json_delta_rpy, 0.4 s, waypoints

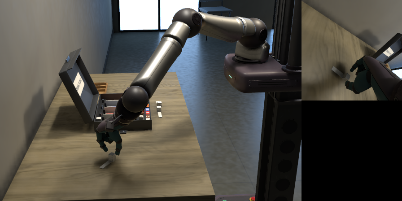R 607 363 40, -10 -15 -98, 83 -55 0, 19, tips 15 23 124, 16 70 125, 6 44 74, -10 40 66, -21 39 60. Base. Camera 529 1523 671, -4 -93 -37, -100 5 -1

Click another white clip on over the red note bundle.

{"arm": {"position": {"x": -0.7, "y": 0.3, "z": -17.0}, "rotation": {"roll": 0.4, "pitch": 0.0, "yaw": 0.0}, "grip": 0.10, "thumb": {"thumb_x": 0.1, "thumb_y": 6.6, "thumb_z": 0.0}, "index": {"index_x": 0.0, "index_y": -6.7, "index_z": 0.1}, "middle": {"middle_x": 0.0, "middle_y": 0.2, "middle_z": 0.1}, "ring": {"ring_x": 0.0, "ring_y": 0.0, "ring_z": 0.1}, "little": {"little_x": 0.1, "little_y": -0.1, "little_z": 0.4}}, "base": {"forward": 0.2, "left": 0.0, "turn_left": 0.0}}
